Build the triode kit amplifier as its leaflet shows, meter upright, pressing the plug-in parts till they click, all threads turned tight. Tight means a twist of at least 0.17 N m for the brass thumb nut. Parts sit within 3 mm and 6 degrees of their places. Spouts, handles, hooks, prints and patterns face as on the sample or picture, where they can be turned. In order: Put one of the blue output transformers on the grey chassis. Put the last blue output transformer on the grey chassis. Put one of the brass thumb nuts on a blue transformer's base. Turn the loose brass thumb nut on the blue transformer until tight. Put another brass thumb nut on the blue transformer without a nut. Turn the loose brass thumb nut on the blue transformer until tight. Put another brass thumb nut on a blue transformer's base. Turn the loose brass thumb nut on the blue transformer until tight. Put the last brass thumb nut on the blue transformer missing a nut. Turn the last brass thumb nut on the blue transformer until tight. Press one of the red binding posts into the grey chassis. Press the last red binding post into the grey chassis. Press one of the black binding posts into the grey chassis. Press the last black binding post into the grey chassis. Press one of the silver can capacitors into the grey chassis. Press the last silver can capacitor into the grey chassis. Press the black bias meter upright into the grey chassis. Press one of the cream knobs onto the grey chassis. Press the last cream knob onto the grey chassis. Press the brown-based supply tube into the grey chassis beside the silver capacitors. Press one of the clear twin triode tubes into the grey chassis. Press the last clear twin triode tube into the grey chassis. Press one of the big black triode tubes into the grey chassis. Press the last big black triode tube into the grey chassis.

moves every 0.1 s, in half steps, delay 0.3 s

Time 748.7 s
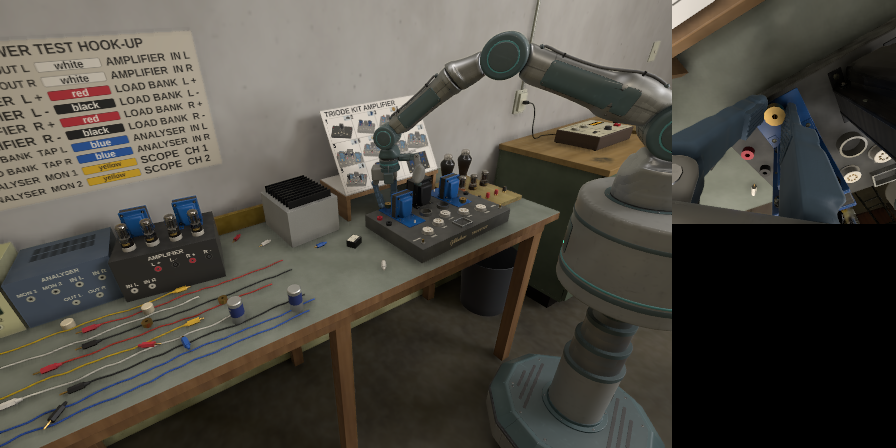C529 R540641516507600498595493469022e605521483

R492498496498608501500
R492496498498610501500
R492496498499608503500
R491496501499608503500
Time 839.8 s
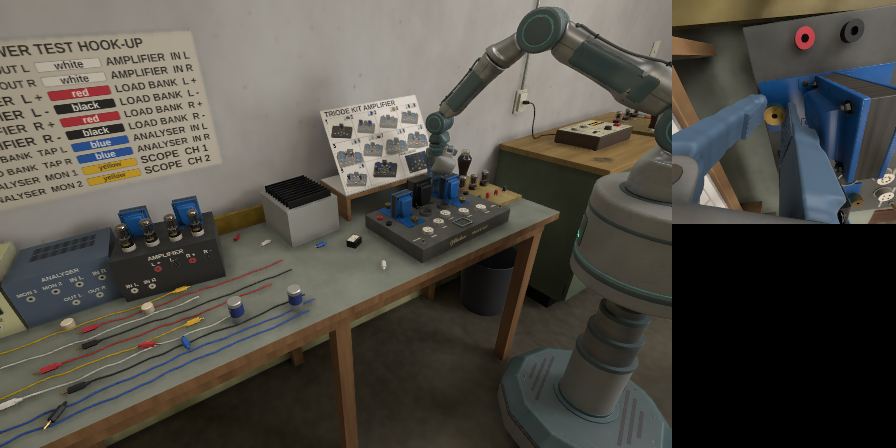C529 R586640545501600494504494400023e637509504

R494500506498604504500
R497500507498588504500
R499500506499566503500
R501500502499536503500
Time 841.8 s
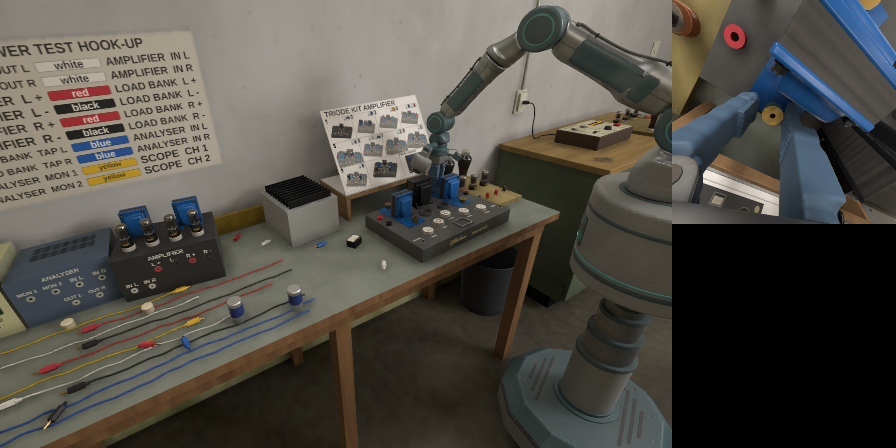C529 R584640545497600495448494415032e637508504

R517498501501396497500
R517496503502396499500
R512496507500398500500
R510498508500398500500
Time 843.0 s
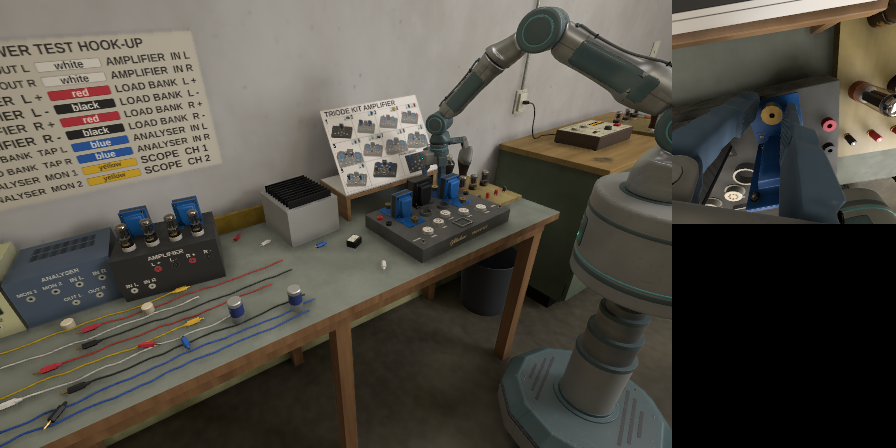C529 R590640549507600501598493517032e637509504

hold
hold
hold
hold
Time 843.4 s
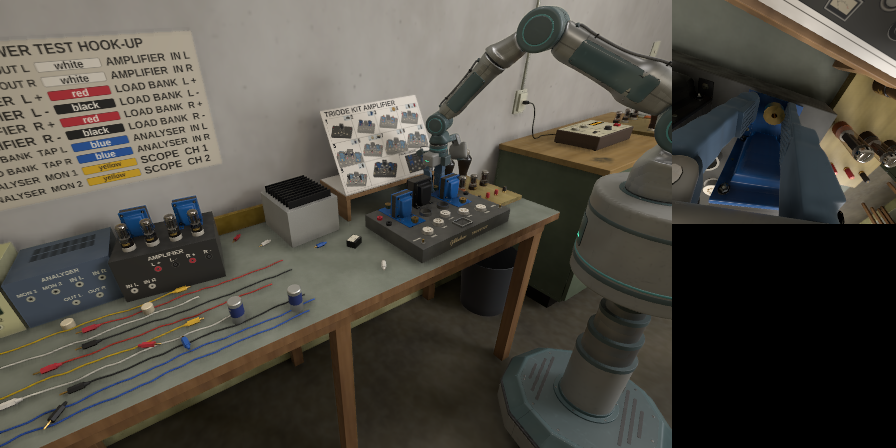C529 R589640550506600504580493560030e637509504

R502498499501504502500
R501498497501524502500
R504498495500548500500
R502498492500572500500
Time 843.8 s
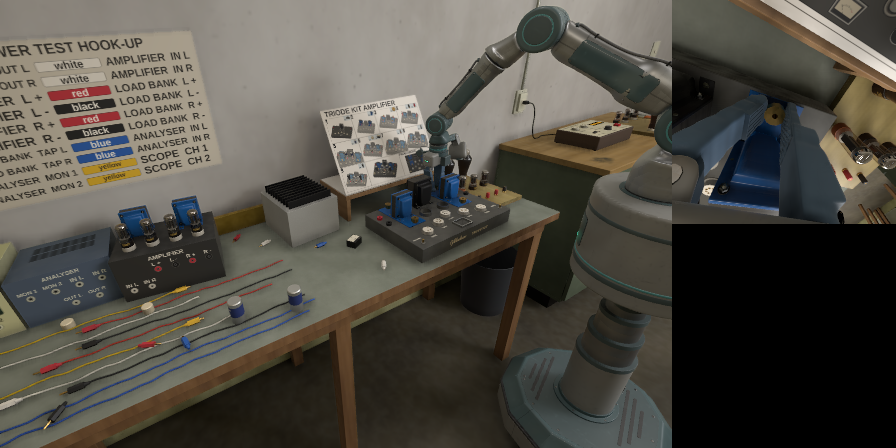C529 R588640550506600504580493560022e636508503

R502498489500592500500
R502498489498602501500
R499498488498604501500
R498498489498602501500
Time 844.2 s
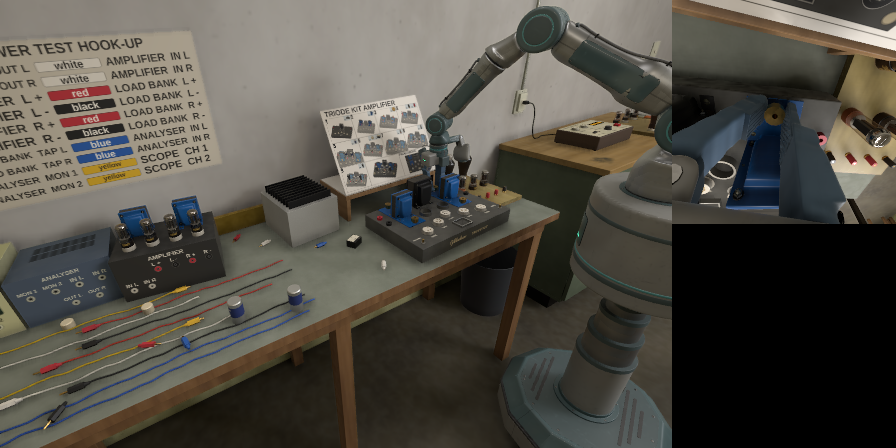C529 R589640549507600503595493531022e636509504

R496498491498602501500
R494498492498602501500
R493498493500604500500
R491498494500604500500
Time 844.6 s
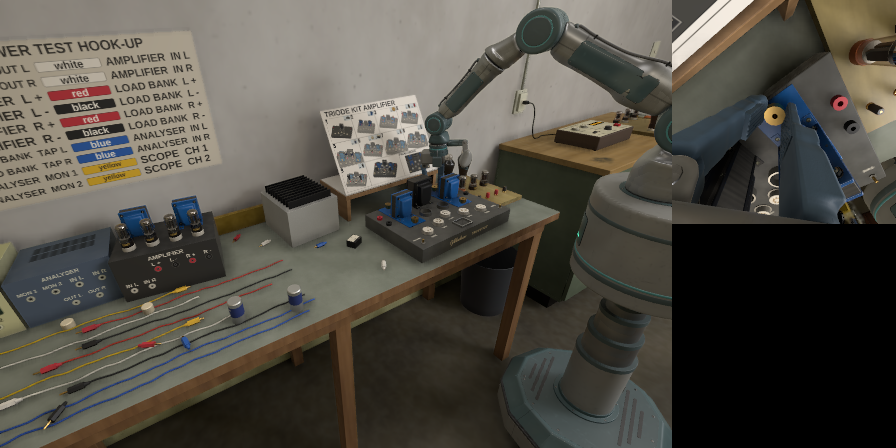C529 R588640547506600497586493449022e637509504

R492498496499602503500
R492498498499602503500
R492498498498602501500
R491498501498602501500
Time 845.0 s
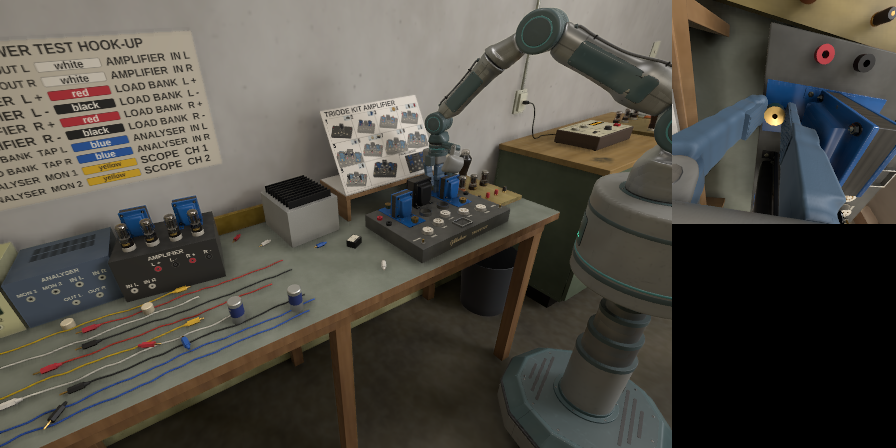C529 R587640545503600493526493404022e637509505

R492498503499602503500
R493498504499602503500
R494498506499600503500
R496498505499584503500
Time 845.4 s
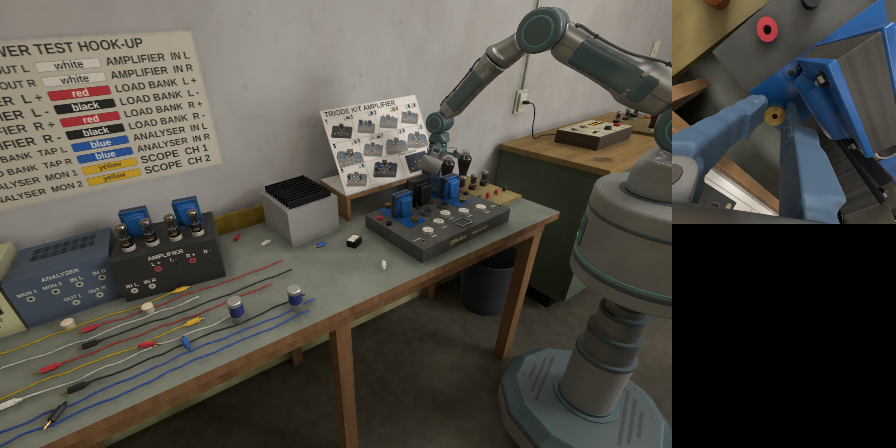C529 R585640545498600494461493408022e637509505

R498498504499560503510
R500498500499532503500
hold
hold
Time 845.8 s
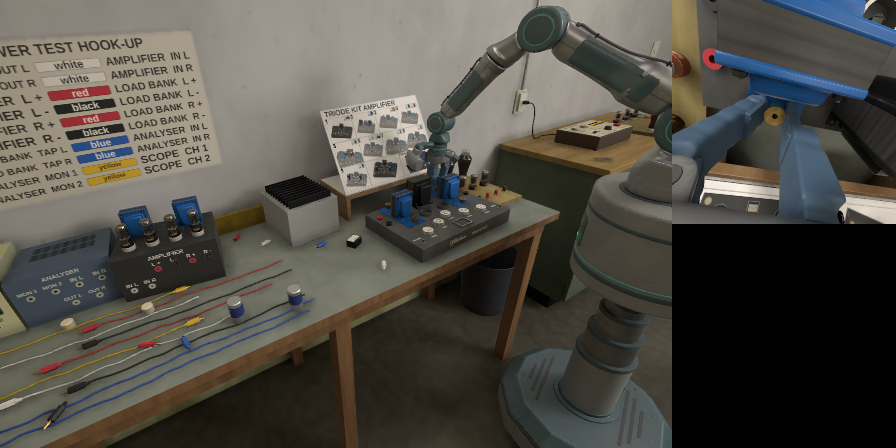C529 R583640547495600497411494456022e638508504

R502496499500496500500
R502496496500478500500
R500496493500454500500
R502498489500428500500
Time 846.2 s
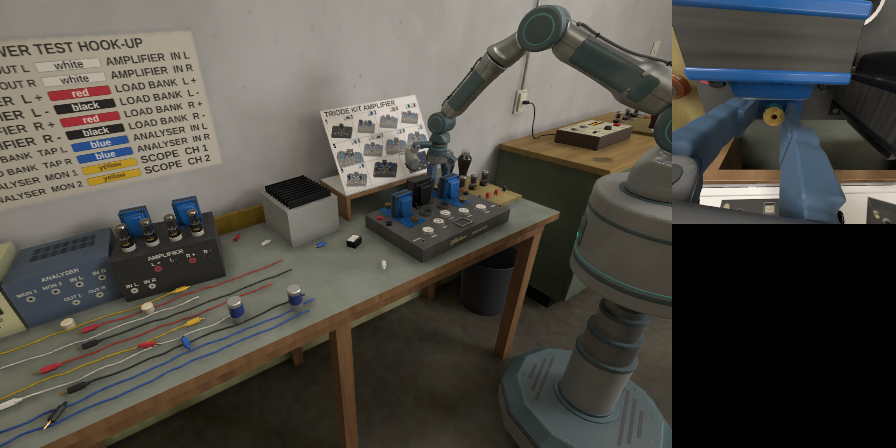C529 R583640547493600498405493469032e638508504

R507498488502408499500
R511498491502398499500
R512496492500396500500
R516498494499398498500
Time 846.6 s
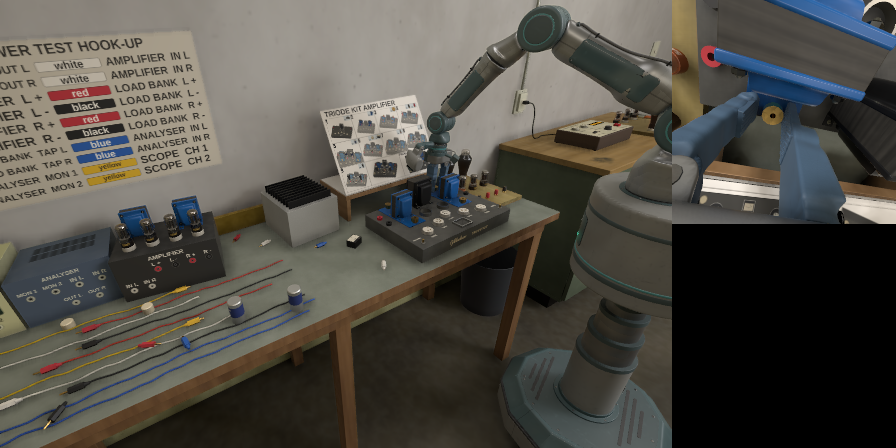C529 R583640546494600496420493441032e637508504

R515498497499398498500
R514498500500398500500
R516498499500398500500
R514496503502398499500
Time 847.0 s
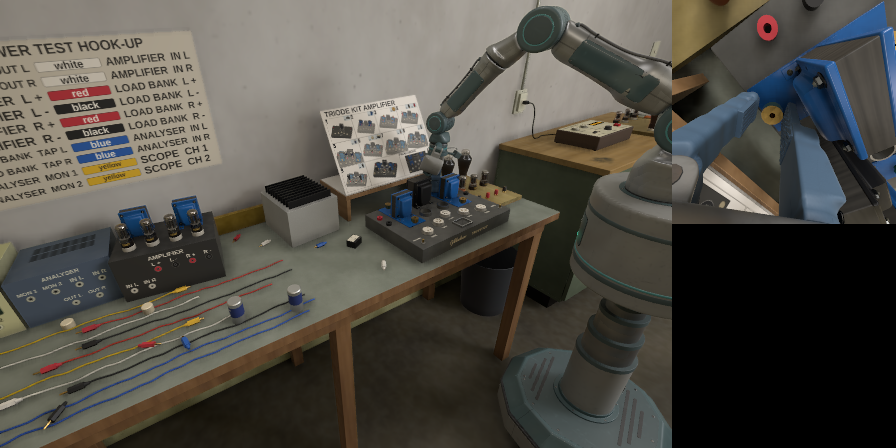C529 R585640545500600493492493401032e637509505

R512496507502396499500
R511498509502398499500
R509498511502398499500
R508498509500398500500
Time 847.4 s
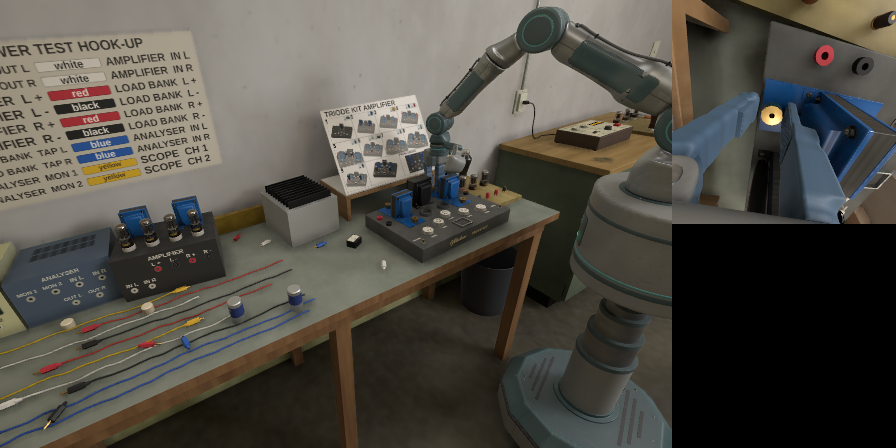C529 R588640545504600494556493417032e637509504

R507498510500398500500
R502496513502398499500
R496496512502400499500
R494498506502416499500
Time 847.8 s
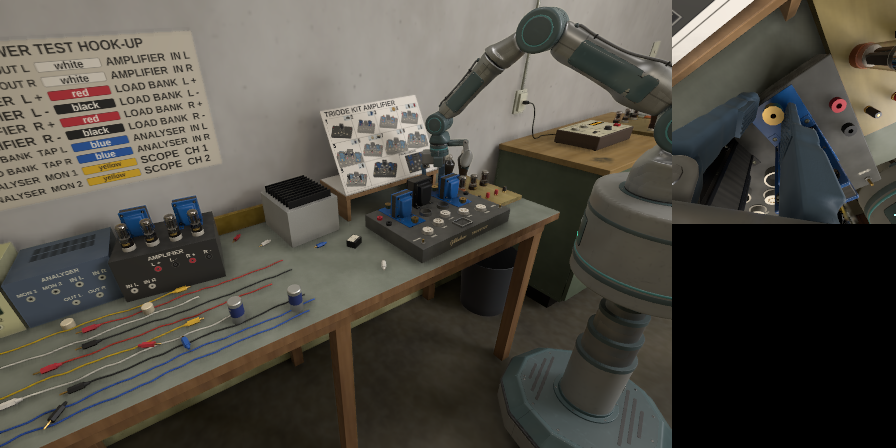C529 R589640547507600498598493479032e637509504

R494498502500440500480
R496498501501468502500
hold
hold
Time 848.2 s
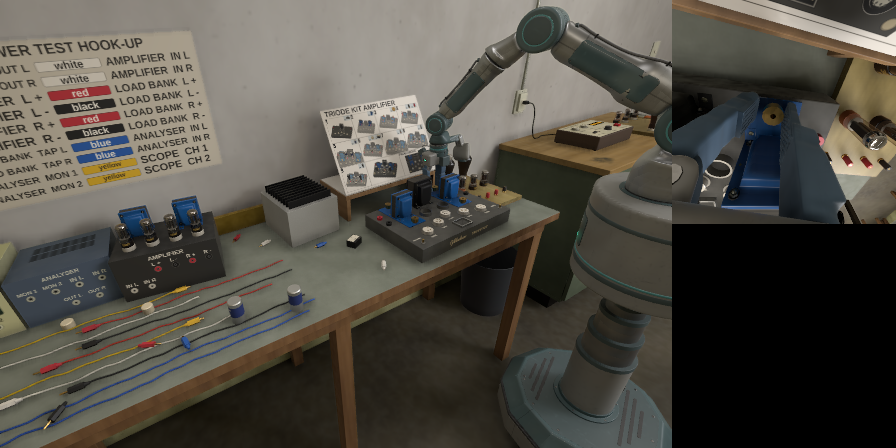C529 R589640550506600503588493548032e637509504

R501496497500500500500
hold
hold
hold
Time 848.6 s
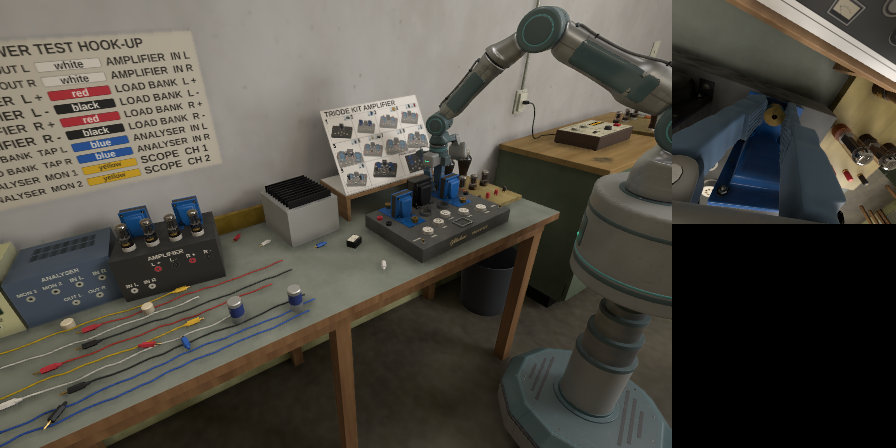C529 R588640550505600504580493560022e637509504

R502496496500524500500
R504496492500550500500
R503496491500574500500
R504498488500592500500
R501498487498602501500
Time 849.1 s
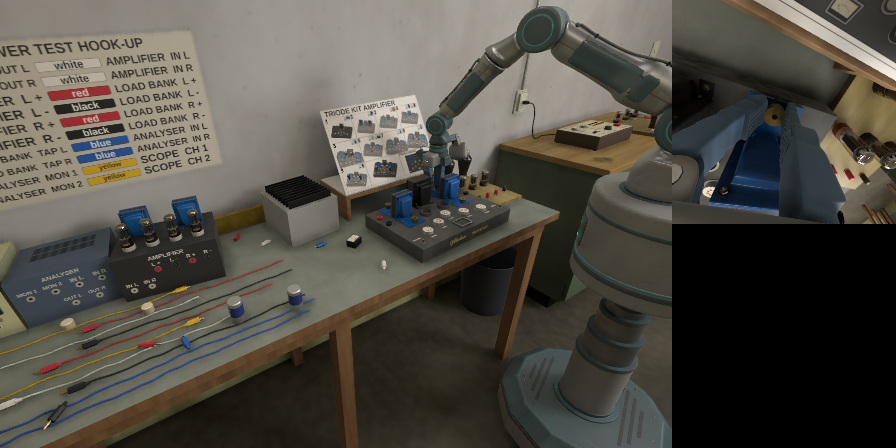C529 R588640550506600504583493555022e637509504

R501498487498604501500
R497498488498602501500
R495498489498602501500
R493498490498602501500
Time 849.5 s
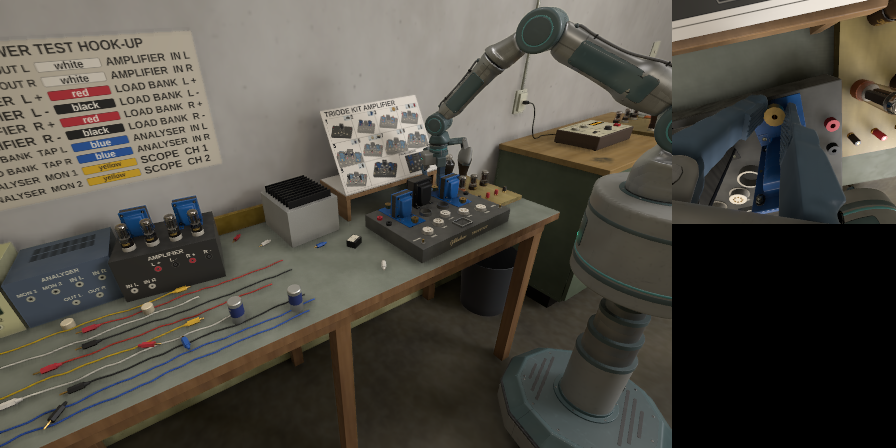C529 R589640548507600500600493494022e636509504

R492498491498602501500
R491498494498602501500
R489498495498602501500
R489498498499602503500
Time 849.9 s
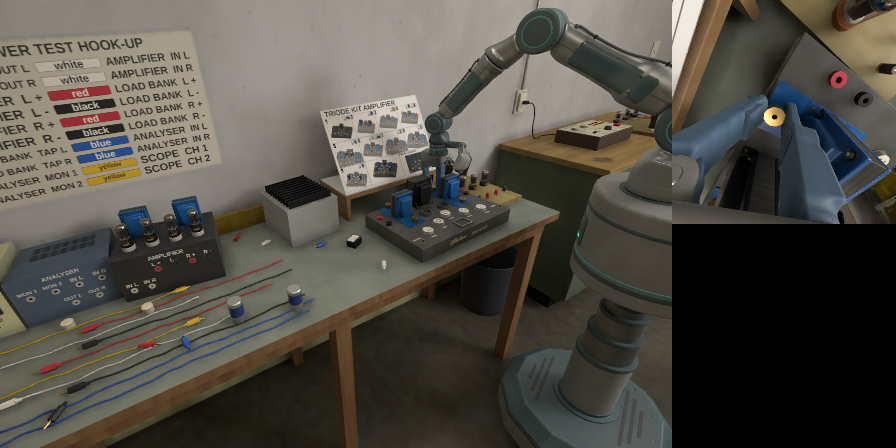C529 R588640546505600495568493427022e637509505

R490498499499602503500
R489496502499604503500
R491496504498602501500
R492496506499602503500
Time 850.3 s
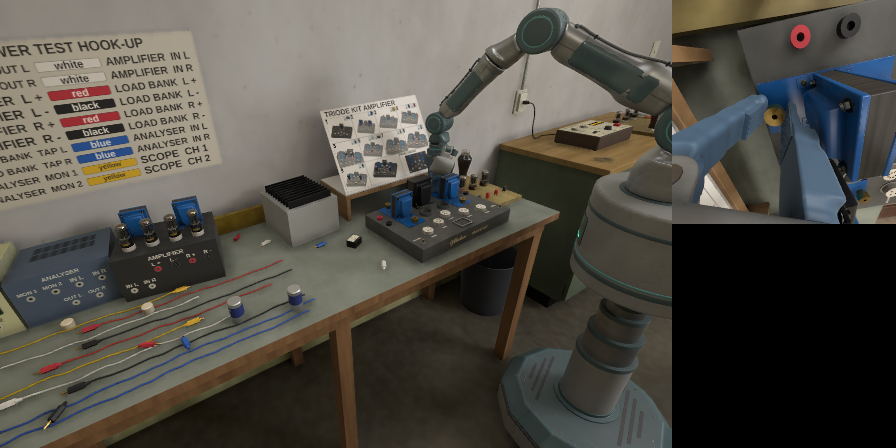C529 R586640545500600493489493401022e637509505

R493496507499600503500
R494496506499582503500
R498496504499560503510
R499496503499534503500
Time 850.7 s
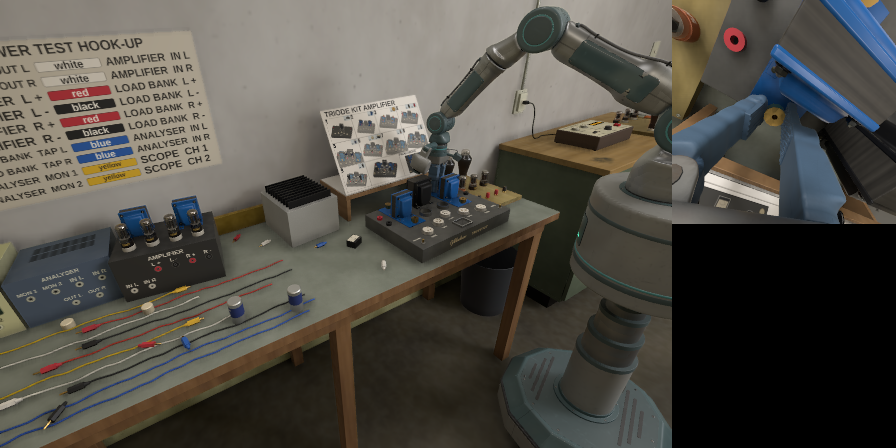C529 R584640546496600495430494429022e637509505

hold
hold
R503498498500496500500
R501498494500476500500
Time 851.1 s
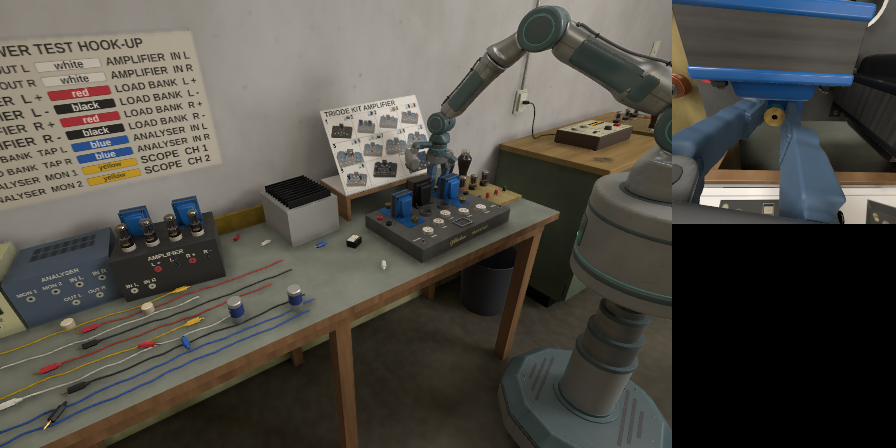C529 R583640547494600498405494469025e638508504

R499498491500452500500
R502498489500428500500
R509498489500408500500
R512498489500398500500
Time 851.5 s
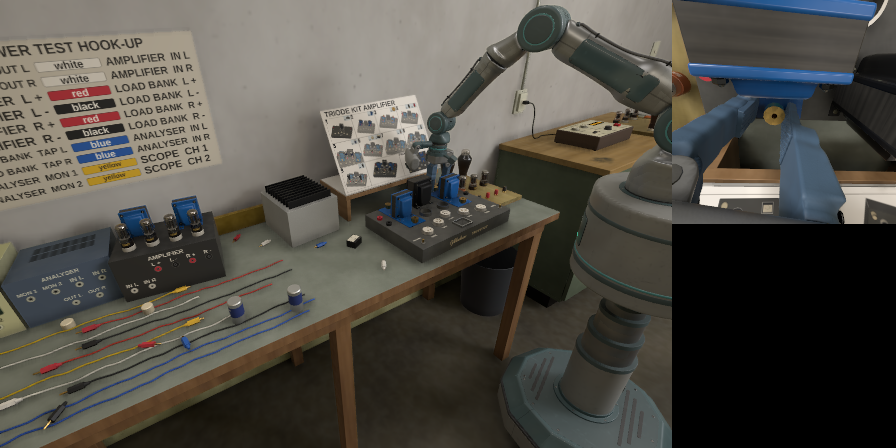C529 R583640547494600497407493463032e638508504

R512496492502396499500
R513496494502398499500
R515498497500398500500
R516498499499398498500
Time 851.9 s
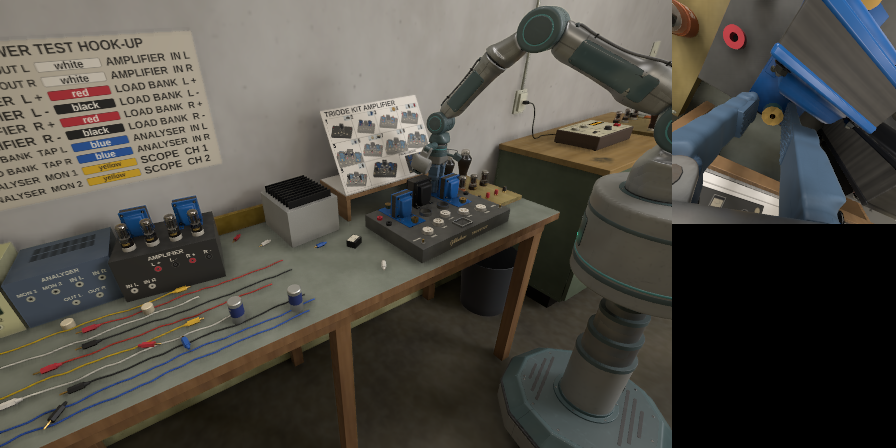C529 R584640545496600494447493415032e637509505

R517498501501398497500
R514498503502398499500
R512498507500398500500
R511498509500398500500
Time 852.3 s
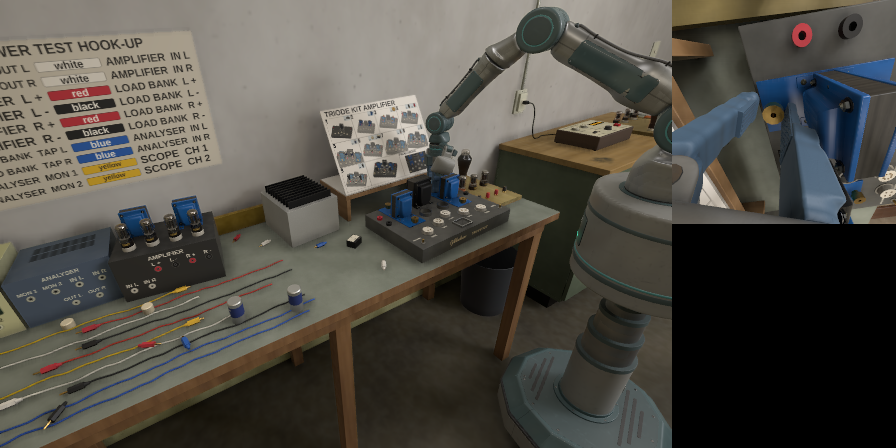C529 R586640545502600493521493402032e637509505

R509496511500398500500
R508496509502396499500
R505498511502396499500
R501498512502398499500
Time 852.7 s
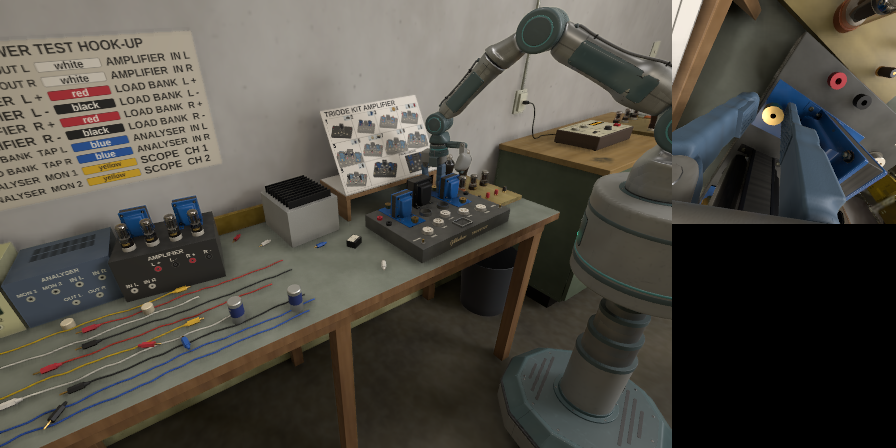C529 R589640546506600496582493444032e637509504

R498498511500402500500
R496496508501418502500
R495498503501440502480
R496498501502466499500
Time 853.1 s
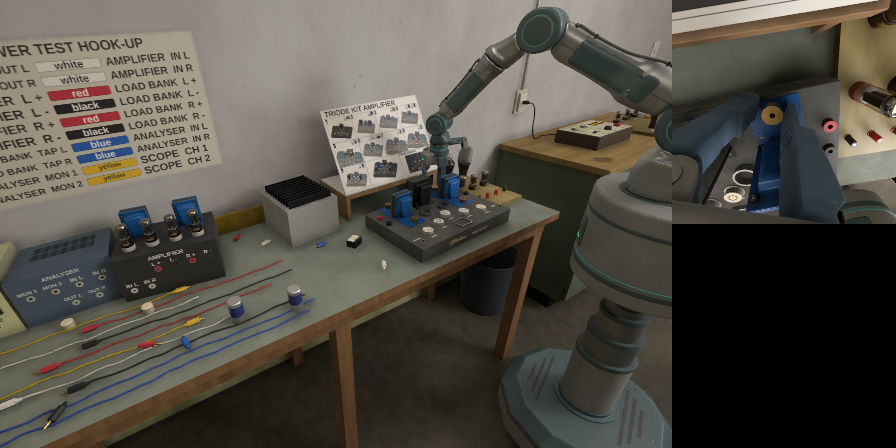C529 R590640549507600501598493517032e637509504

hold
hold
hold
hold
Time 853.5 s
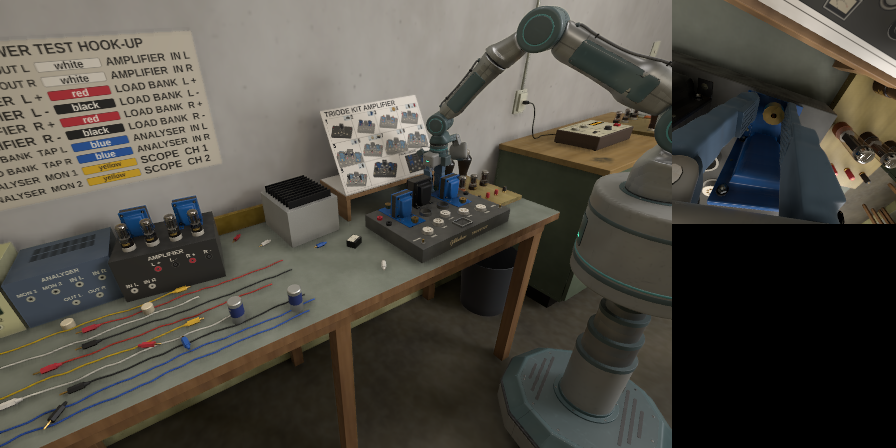C529 R589640550506600504580493560031e637509504

R499498498501506502500
R501498497499524503500
R501498494498548501500
R502498492500574500500
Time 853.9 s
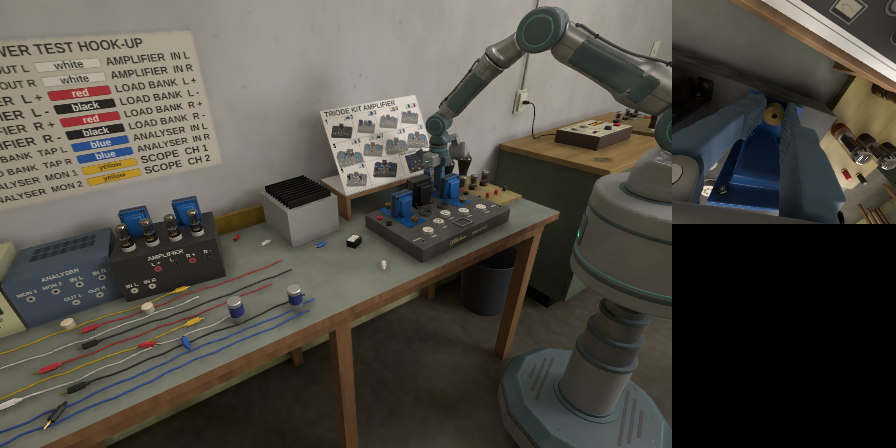C529 R588640550506600504579493560024e636509504

R502498489500594500500
R499498488500604500500
R499498488500606500500
R497498488501606502500
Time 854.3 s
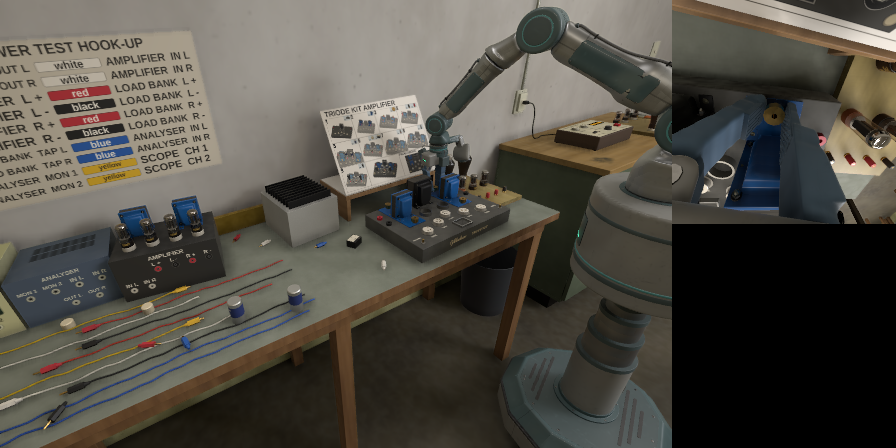C529 R589640549507600502594493532024e636509504

R495498489499606503500
R492498491498604501500
R493498493498604501500
R491498494498604501500
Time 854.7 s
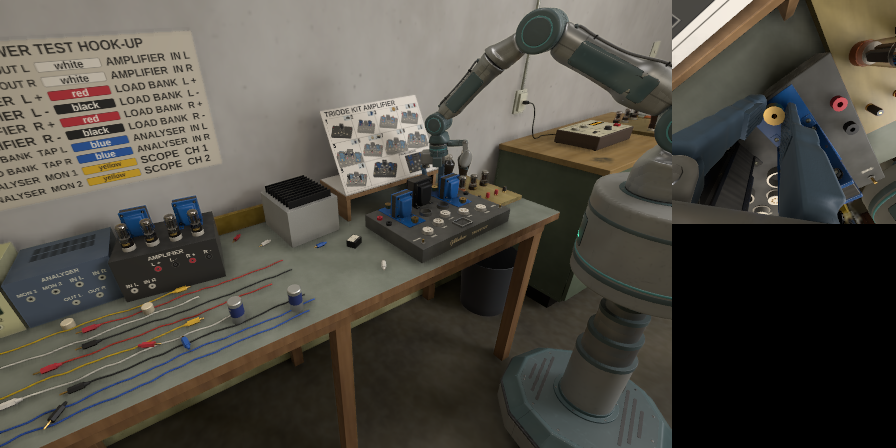C529 R589640547506600497586493450024e637509504

R491498497498602501500
R490498499499602503500
R491498501501602502500
R492498503498604501500
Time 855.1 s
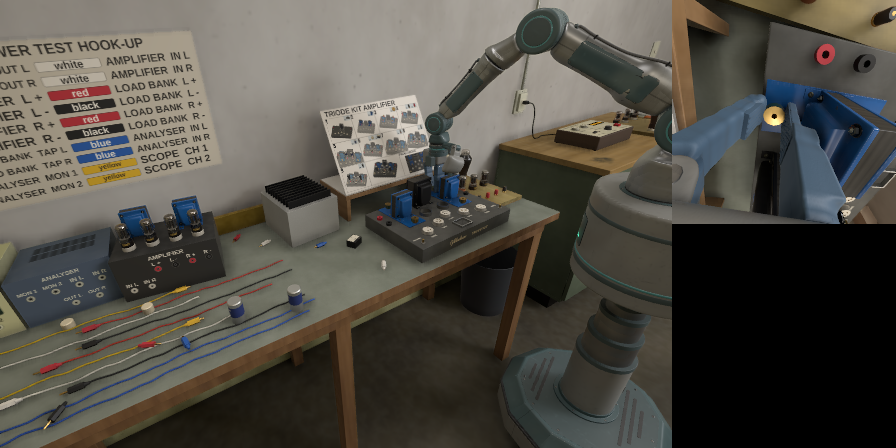C529 R587640545502600493526493404024e637509505

R493498504498604501500
R494498506499602503500
R494498506499598503500
R497498507498582501500
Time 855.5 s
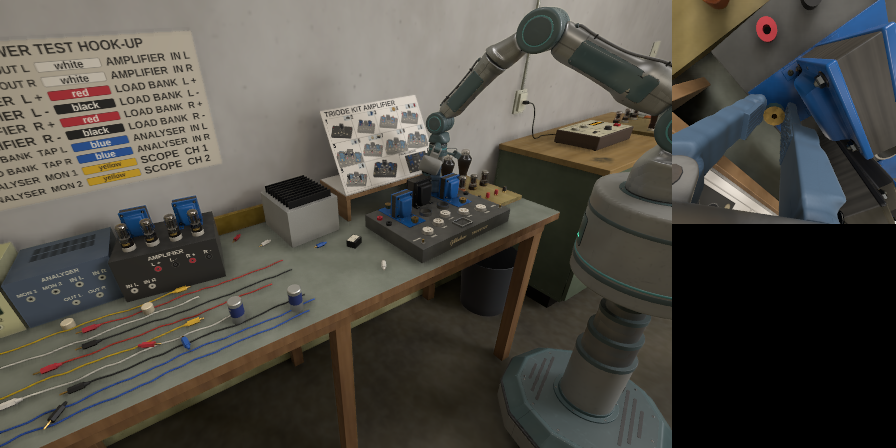C529 R585640545498600494461493408023e637509505

R499498506498562501500
R501498502499534503500
hold
hold
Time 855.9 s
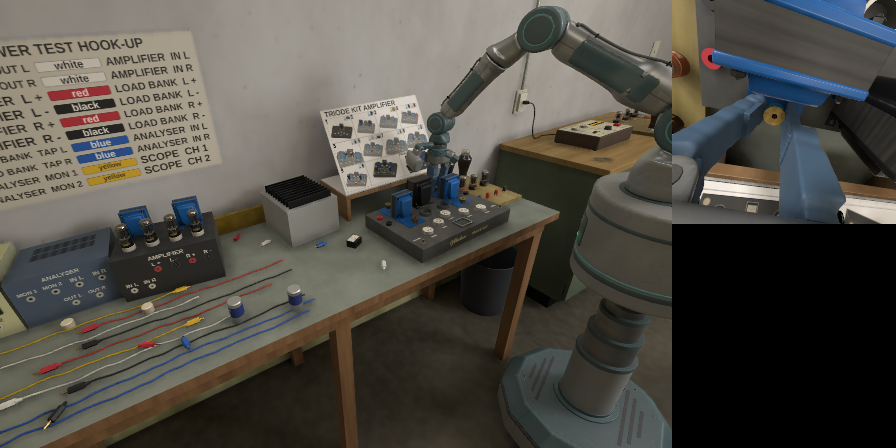C529 R583640547495600497411494455023e637508505

R502498499499500503510
R502498499499500503508
hold
hold
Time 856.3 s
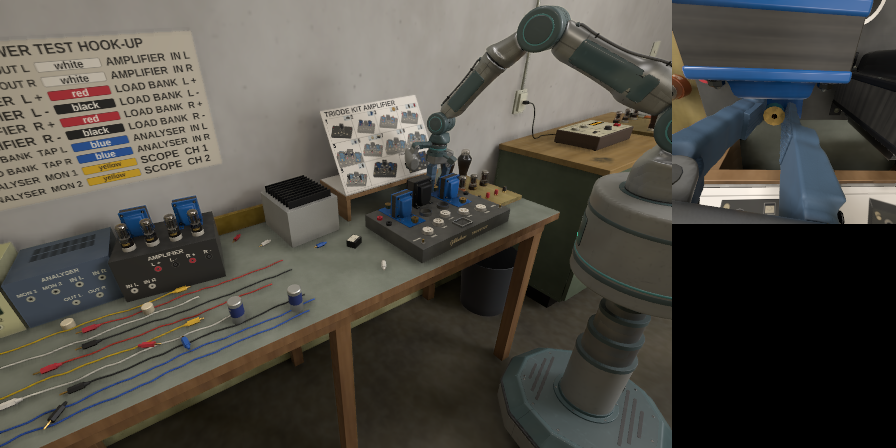C529 R583640547494600498405494469023e637508504

R503498498500496500500
R502498496500476500500
R502498492500452500500
R505496489500426500500
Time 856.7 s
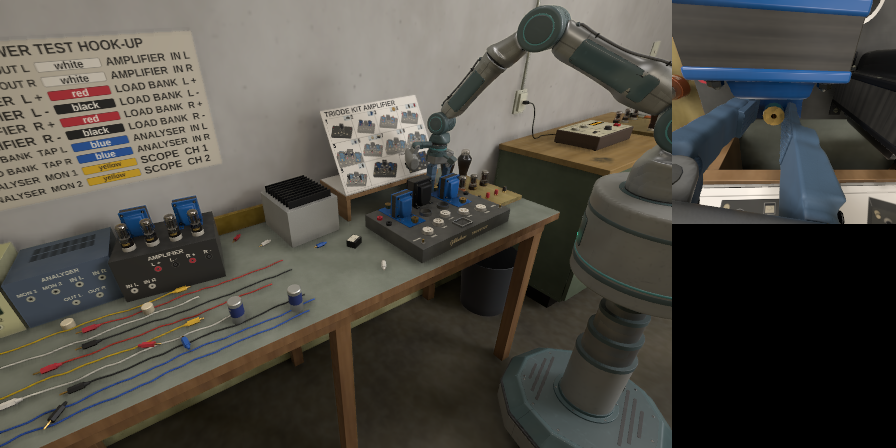C529 R583641547493600498405493470032e638508504

R507496488500408500500
R511498491500400500500
R512498492502398499500
R513498494501396497500
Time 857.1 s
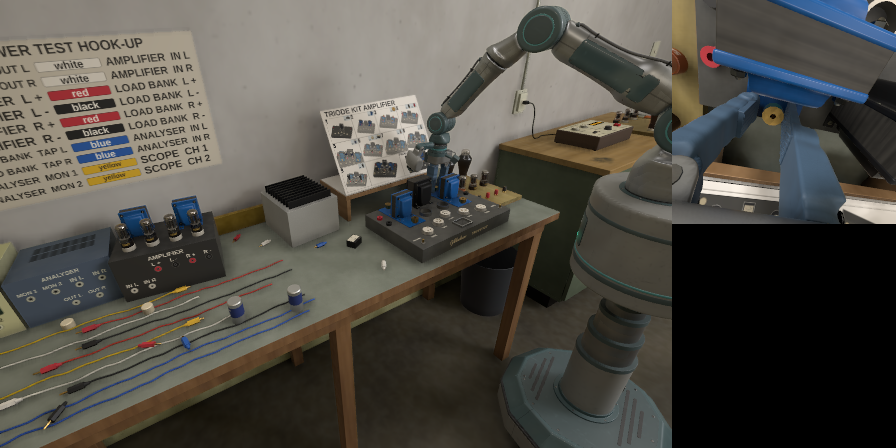C529 R583640546494600496420493440032e637508504

R514496496499396498500
R516498499500398500500
R517498501500398500500
R514496503502398499500
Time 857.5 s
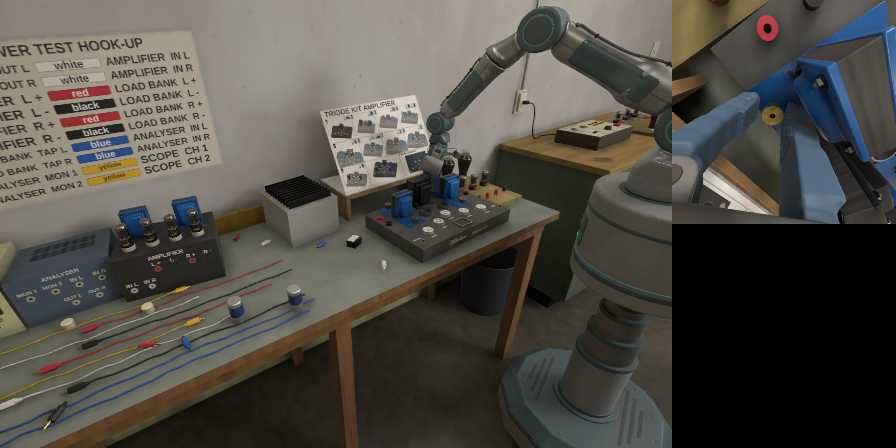C529 R585640545499600493483493402032e637509504

R512498507502398499500
R510498508502398499500
R509498511500398500500
R509498511500398500500
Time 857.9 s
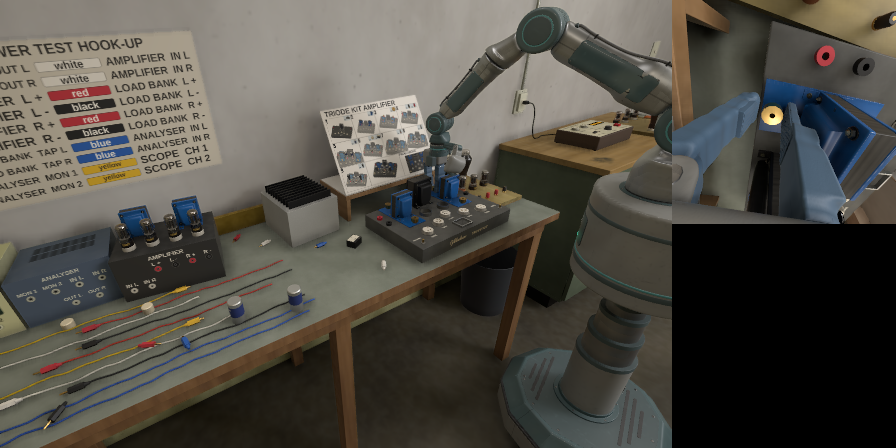C529 R588640545504600495563493423032e637509504

R505496511502398499500
R501496512502396499500
R498498511502400499500
R496498508501418502500
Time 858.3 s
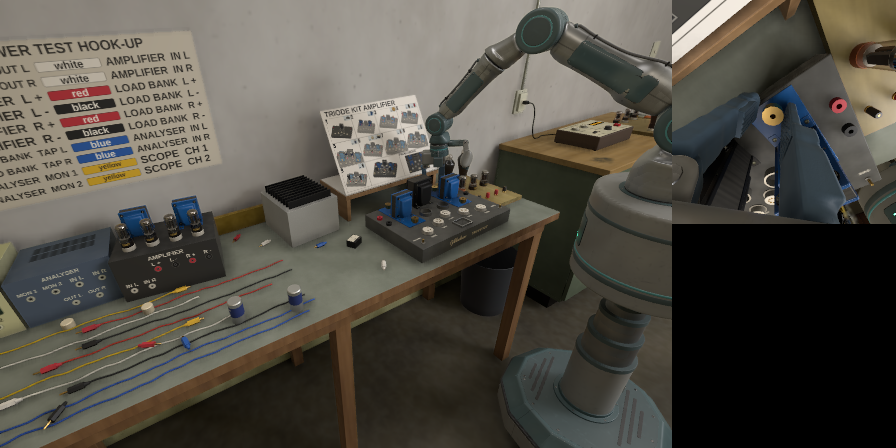C529 R589641547507600498597493479032e637509504

R494498502501440502481
R496498501500466500500
hold
hold
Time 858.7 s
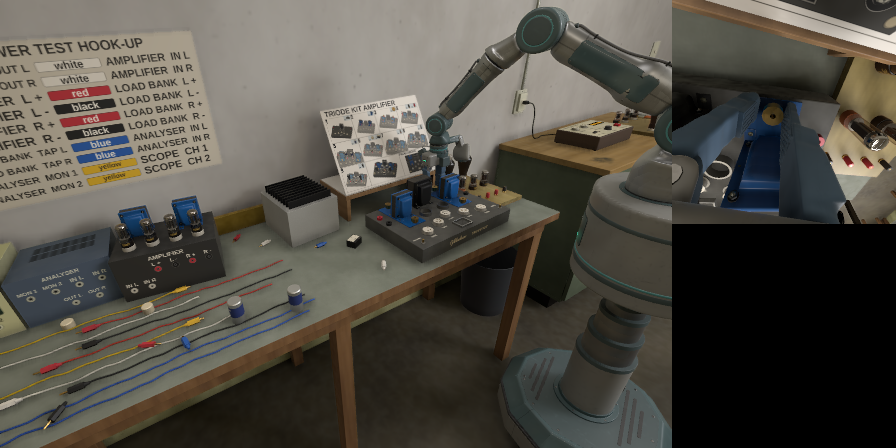C529 R589641550506600503588493547032e637509504

R499496498501506502500
R499496498501524502500
R501496494501548502500
R502498492501574502500
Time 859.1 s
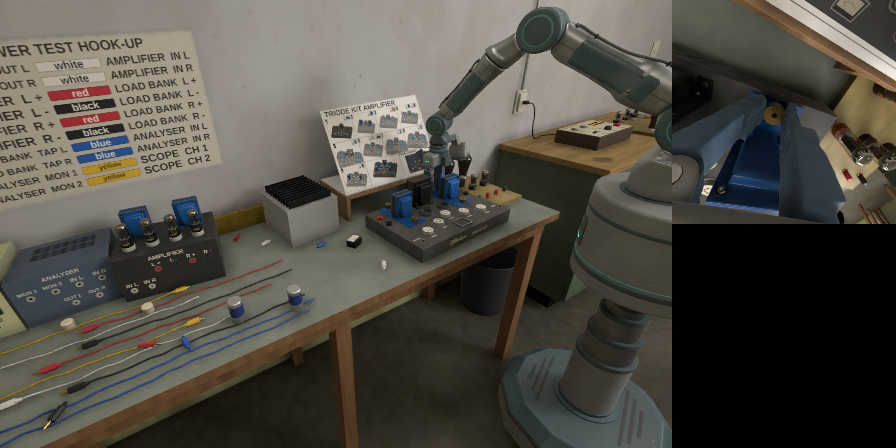C529 R589641550506600504579493560024e636509504

R501498490500594500500
R499498488500604500500
R498498489498606501500
R496498491498606501500
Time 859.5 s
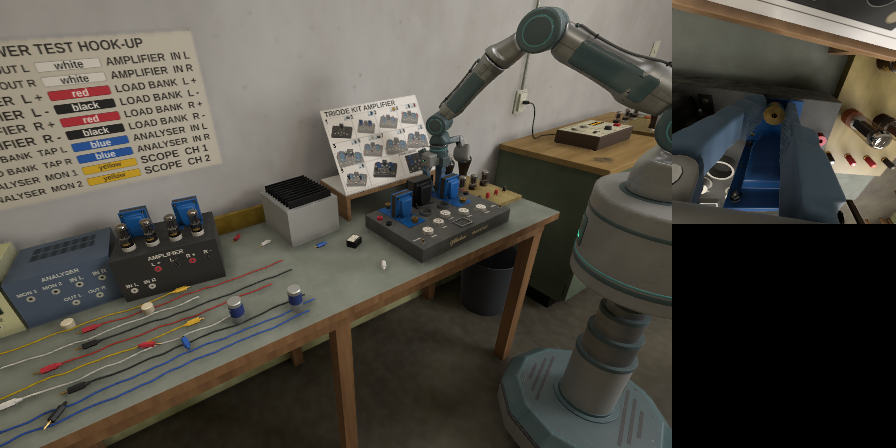C529 R589641549507600502594493533024e636509504

R494498492501606502500
R493498493501606502500
R491498494499606503500
R492498496499606503500
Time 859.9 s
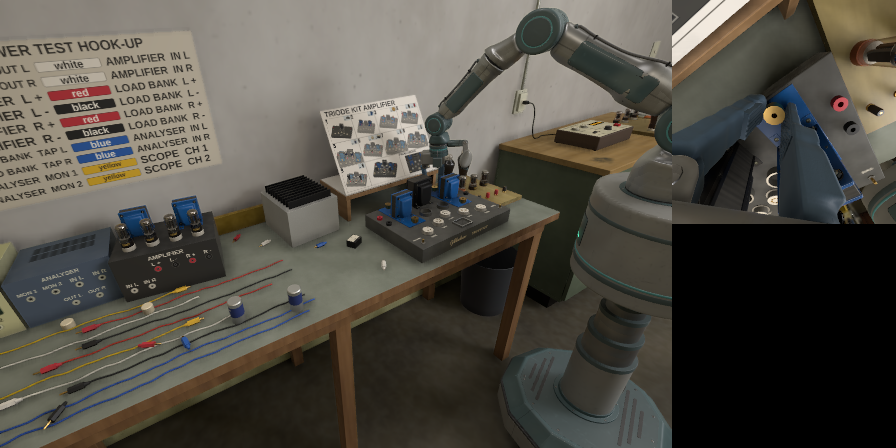C529 R589641547507600497591493459024e636510504

R491498497498606501500
R490498499498606501500
R491498501498604501500
R492498503499604503500
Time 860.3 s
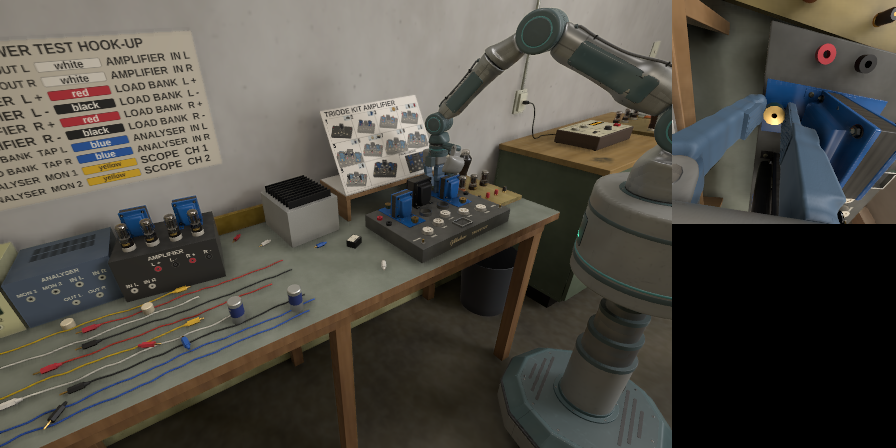C529 R587641545503600494537493407024e637509505

R493498504499606503500
R494496506498606501500
R497496507498602501500
R499496506499584503500
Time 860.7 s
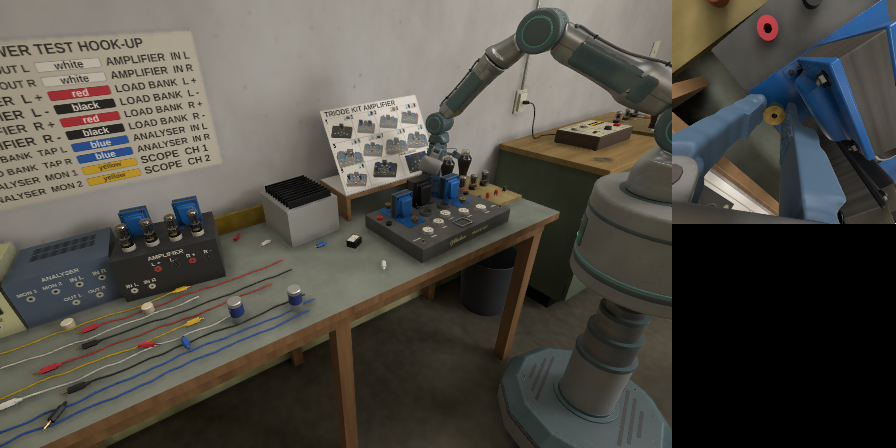C529 R584641545498600494462494408024e637509505

R501496504499564503510
R501496502499536503508
hold
hold
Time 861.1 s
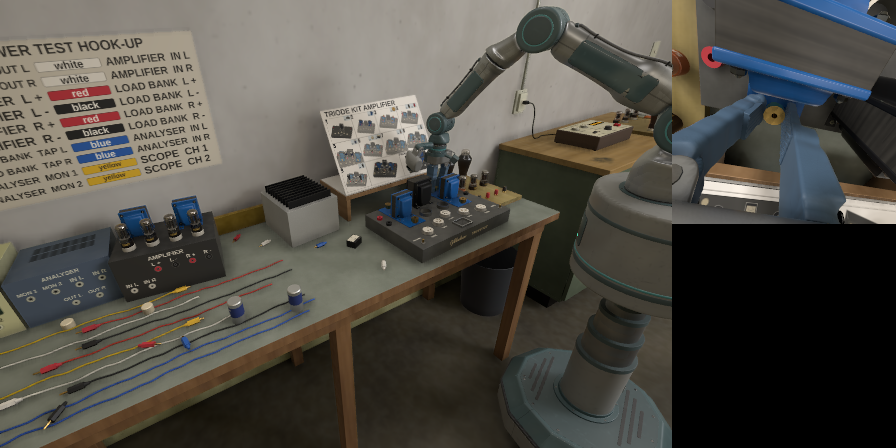C529 R583641547495600497411494454024e637509505

R503498498498498501500
R502498496500480500500
R502498492500456500500
R504498488500428500500
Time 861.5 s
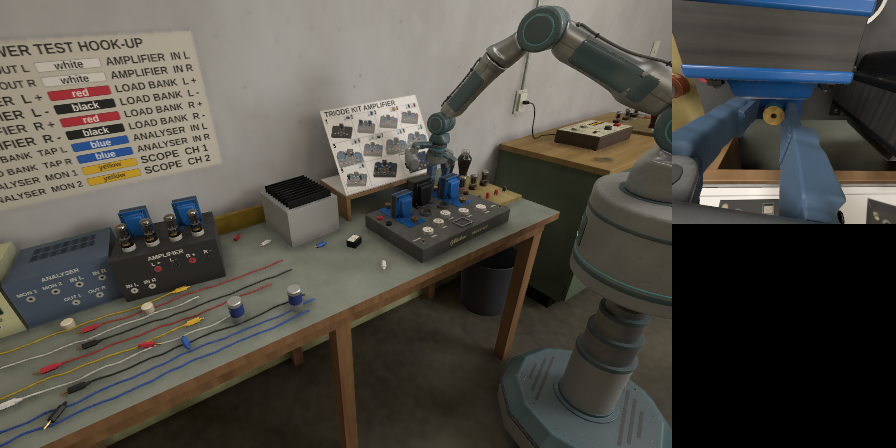C529 R583641547494600498405493468032e638508504

R507496488500408500500
R511498491499400498500
R512498492502398499500
R516498494502396499500
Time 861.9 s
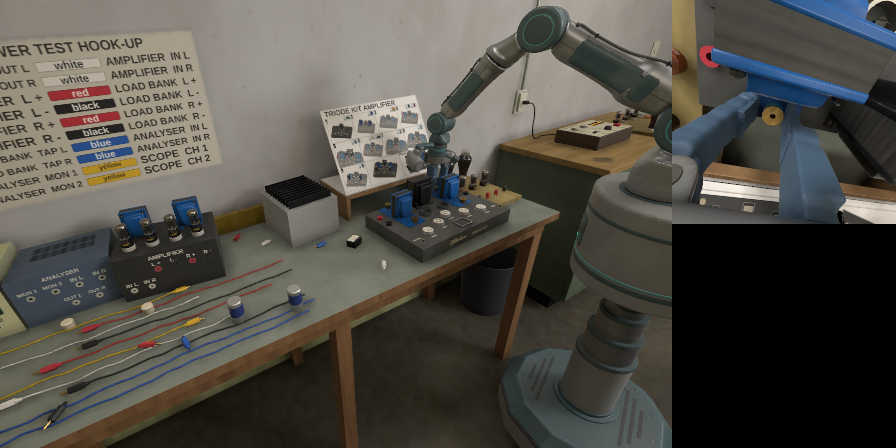C529 R583641546494600496420493440032e637508504

R514496496500396500500
R516498499499398498500
R517498501501398497500
R515496504502398499500
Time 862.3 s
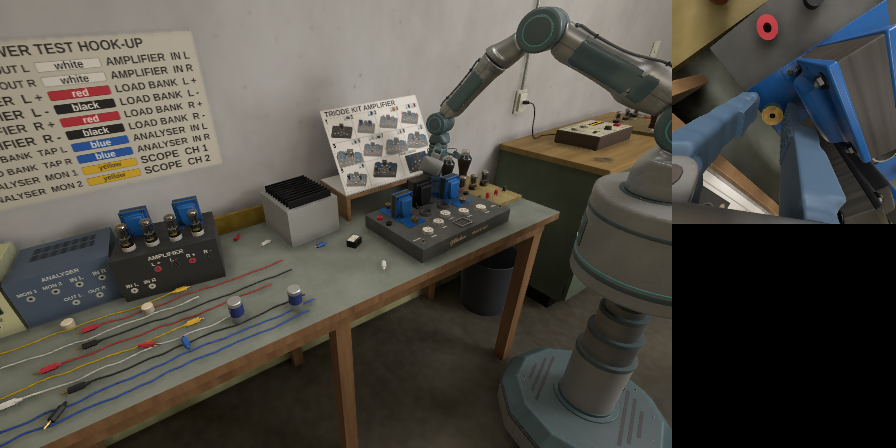C529 R585641545499600494483494402032e637509504

R512496507500398500500
R510498508500398500500
R508498509502398499500
R508498509502398499500
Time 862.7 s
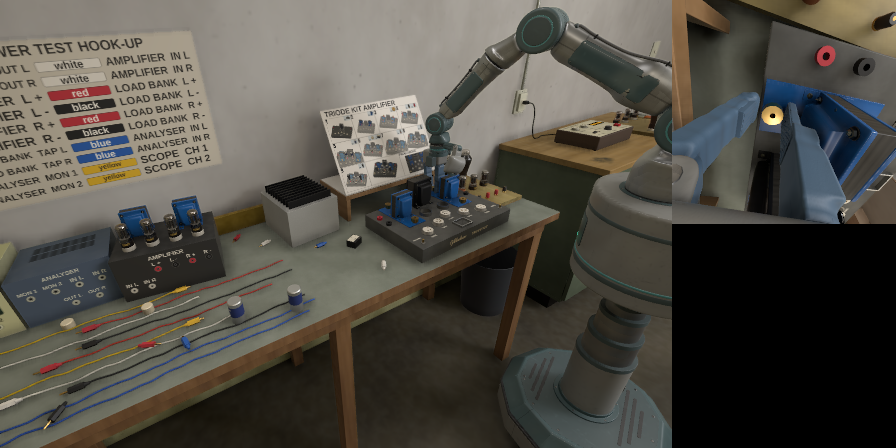C529 R588640545504600495556493417032e637509504

R505498511500396500500
R502496513500396500500
R498498511503400501500
R496498508503418501500
